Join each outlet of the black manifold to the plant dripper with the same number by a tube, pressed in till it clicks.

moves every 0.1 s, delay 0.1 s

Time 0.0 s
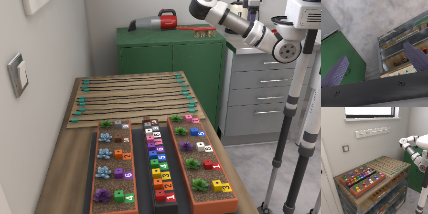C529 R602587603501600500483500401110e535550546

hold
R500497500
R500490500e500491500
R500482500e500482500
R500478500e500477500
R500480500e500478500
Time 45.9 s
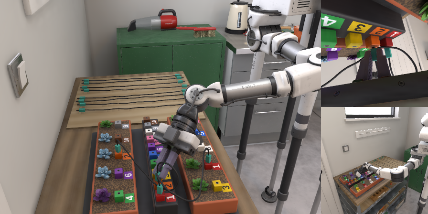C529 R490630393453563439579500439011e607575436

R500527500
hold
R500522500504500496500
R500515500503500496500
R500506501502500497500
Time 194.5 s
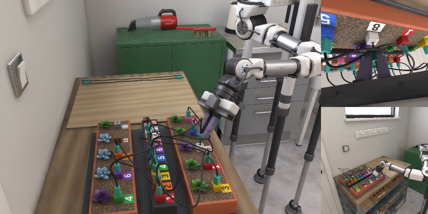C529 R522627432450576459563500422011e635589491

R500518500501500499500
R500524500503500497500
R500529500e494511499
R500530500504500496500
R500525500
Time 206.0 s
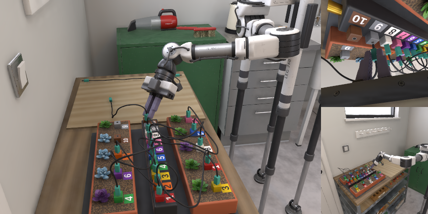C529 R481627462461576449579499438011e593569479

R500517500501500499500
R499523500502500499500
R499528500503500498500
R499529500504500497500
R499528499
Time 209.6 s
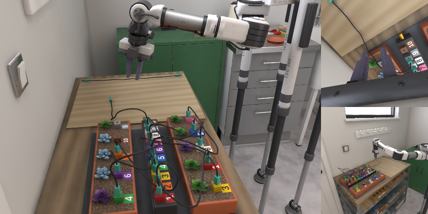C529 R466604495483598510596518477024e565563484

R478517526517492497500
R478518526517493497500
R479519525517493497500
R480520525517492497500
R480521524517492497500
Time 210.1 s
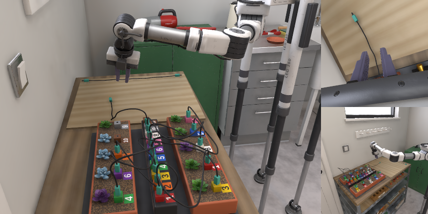C529 R455614509487592537599516497024e552574488

R480521523517493497500
R480521523517493497500
R480522523517492497500
R481523523517492497500
R482524522517493497500
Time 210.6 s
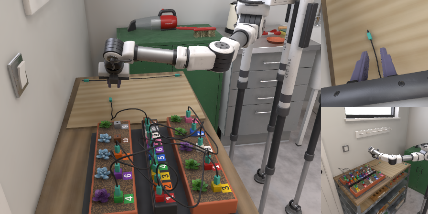C529 R444625521485577562599507514024e543587494

R485525520515493497500
R488526517512494498500
R492522513508496499500
R495516509
R498509504501499500500
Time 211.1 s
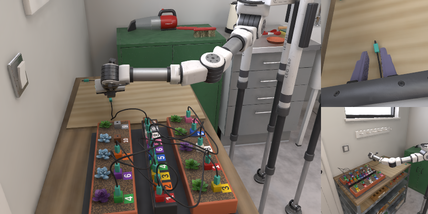C529 R439637530482565574597500523024e539597499

R499504501
R500501500
hold
hold
R500505504
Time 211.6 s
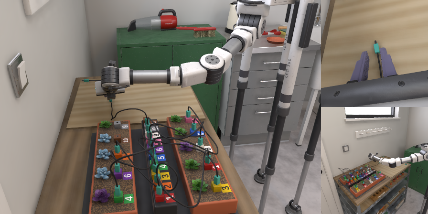C529 R439638530482564574597500524024e539598499

R499512509
R498519514
R497521516
R497516513
R498510508
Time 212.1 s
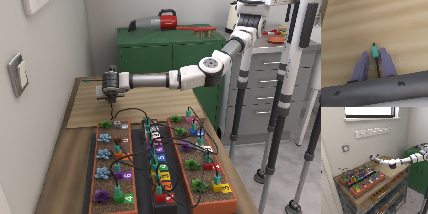C529 R438645536482565574597500524024e539602501

R499505503
hold
hold
R500500500500500500476
hold
hold
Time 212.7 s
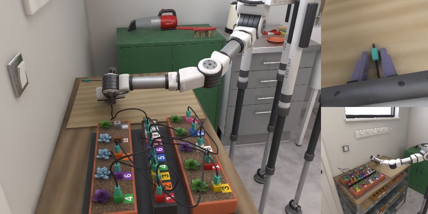C529 R437647537482564574597500524024e538603502

hold
hold
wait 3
R501495499498501500500
R501488497494502501500
R502480493489503501500
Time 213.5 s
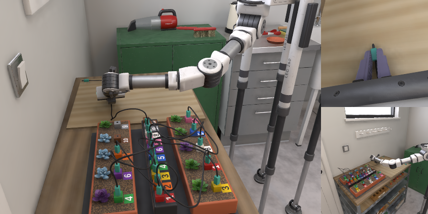C529 R438645537482567572597502522011e538601501

R504474488486505502500
R506471482483506502500
R507470477482507502500
R508471473482507502500
R508473471482507502500
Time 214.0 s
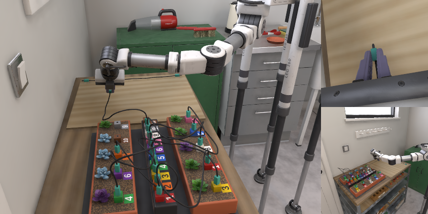C529 R441631527486585551599511510011e540585496

R508474470481507502500
R508473469481507502500
R509474468482506502500
R509474468482506502500
R509475468482507502500
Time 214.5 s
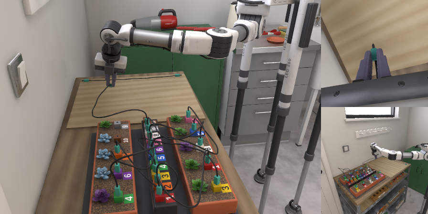C529 R445617510486597522599516493011e543570493

R508474467481507502500
R508475467481506502500
R509477466481506502500
R510480463482507502500
R510484462482507502500
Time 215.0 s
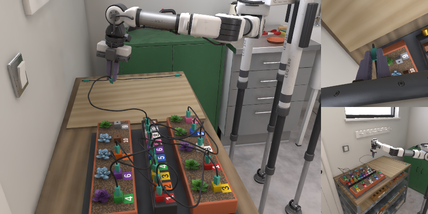C529 R449605492482598491596515476011e550557491

R510492461481506502500
R509501462481506502500
R508511464482507502500
R508519467482507502500
R506527473481506502500
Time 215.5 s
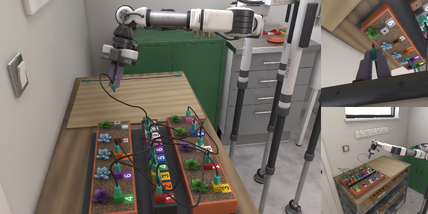C529 R453606474476590464592509462011e557554489

R504531479482506502500
R502532486485505502500
R501530491489504502500
R501523496494502501500
R501515498497501500500
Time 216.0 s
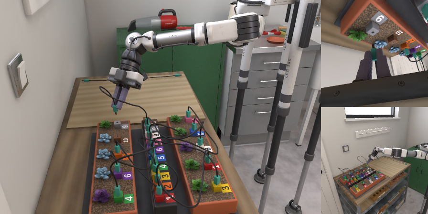C529 R455621466469577444588501452011e562558486

R500506500
R500502500
hold
hold
hold
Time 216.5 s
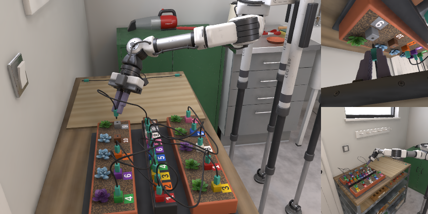C529 R455624466469576443588500452011e561559486

hold
hold
hold
R500503500
R501506500
R501509500
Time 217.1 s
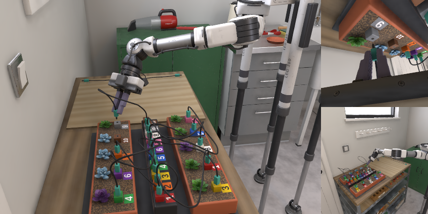C529 R455625466469576443588500452011e561560485

R501511500
R500515500501500500500
R500518500502500499500
R500523500e497516499
R500529500503500498500
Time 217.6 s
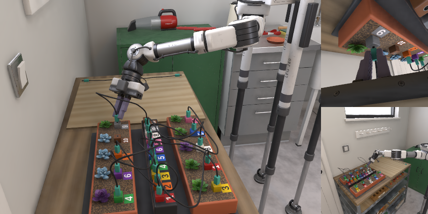C529 R455629466468576443588501452011e561562485

R499530500
hold
R500522500
R500515500503500498500
R500506500502500498500
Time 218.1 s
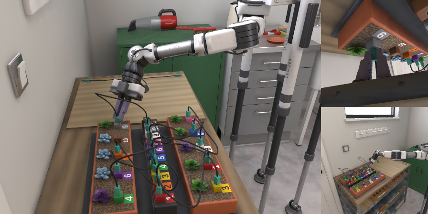C529 R455630466468576443588501452011e561564485

R500498500501500499500
R500496500
hold
hold
R500496501500500500513
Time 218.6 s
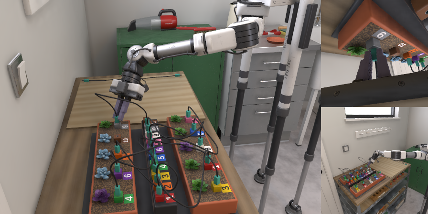C529 R455630466469577444588501452011e561563485

hold
hold
hold
hold
hold
R501499501
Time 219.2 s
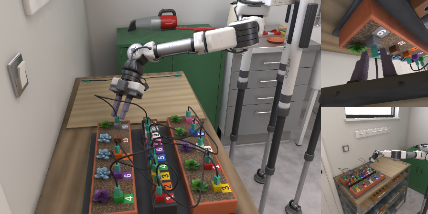C529 R455629466469577444588501452024e561563485

R503495505
R505487510500501499500
R507477515502502497500
R509466518504503494500
R509459520507505490500
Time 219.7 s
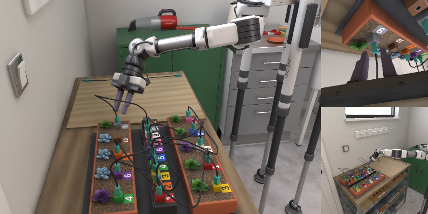C529 R458622470470578446587499450024e563556486

R510458526509507488500
R511461534510508486500
R514471542510508485500
R515483549510508485500
R517496553510508485500
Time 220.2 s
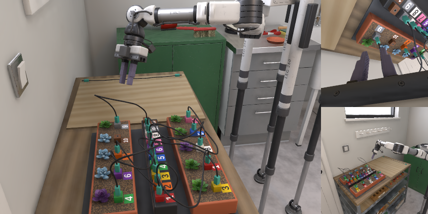C529 R464603487483591462578488438024e562545490

R518505555510508485500e487503504
R518511556510508485500
R518515556510507485500
R518516557511507485500
R518516556511508485500
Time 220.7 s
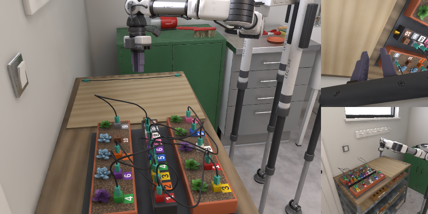C529 R474606516504598479564481425024e554547492

R518515555510508486500
R518516555510508486500
R518515554510508485500
R518515554510508485500e473515513
R518515554510507485500e474505517
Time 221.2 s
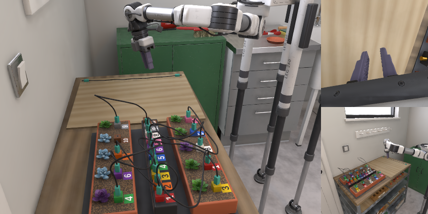C529 R483613542526596493548481415024e544553496

R518515554510507486500e474505519
R518514554510508486500e473514519
R518515553511508486500e472523519
R518515553510508485500
R519516553510508485500
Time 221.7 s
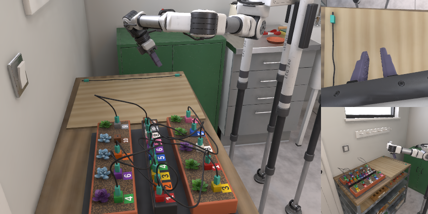C529 R494622573553585504529487405024e526562508

R519517552510507486500
R519518549510507486500
R518520543509507488500
R516524535507506490500
R513522523505503493500e492520514
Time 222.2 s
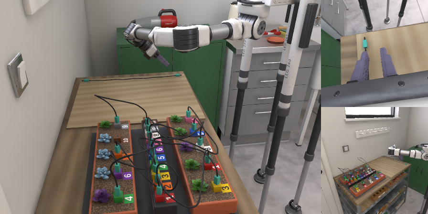C529 R504630596571570508514496401024e516576520

R509517512503501497500
R504510504
hold
R500500500500500500500
hold
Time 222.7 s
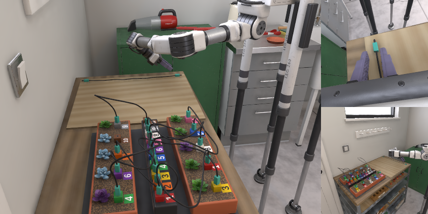C529 R508637603576564509511500401024e514582524

hold
R505505500
R511511501
R516518501500501500500
R518521502
R515517502
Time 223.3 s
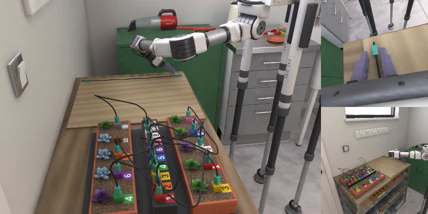C529 R514644603576564508510500401024e515586522

R509510501
R504505500
hold
hold
R499500500500500500476
hold
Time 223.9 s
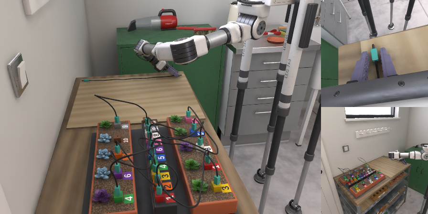C529 R516647603576564508510500401024e516588522

R500500500
hold
hold
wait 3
R499493497499499502500
R498485493497498505500
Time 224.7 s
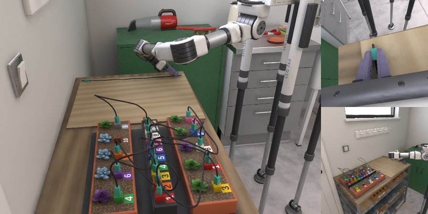C529 R516647603576564508510500401011e516587521

R495477483495496509500
R492473472494495512500
R489472460493494513500
R488475452492494514500e529461468
R487478448491494515500e534461468
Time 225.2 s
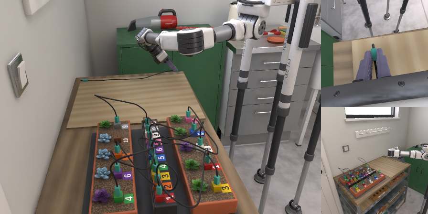C529 R512634589561579507520493402011e526570508

R487479447491494515500e536464472
R486480447492494514500e537469475
R486481446492494514500
R486481446491494515500
R486481446491494515500
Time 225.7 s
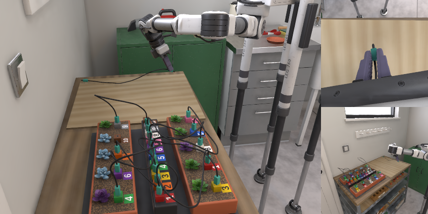C529 R505625564540592501532487406011e542557496

R486481445491494515500
R486482445491494515500
R486481445492494515500
R486481445492494515500
R486481445491494515500e534503489
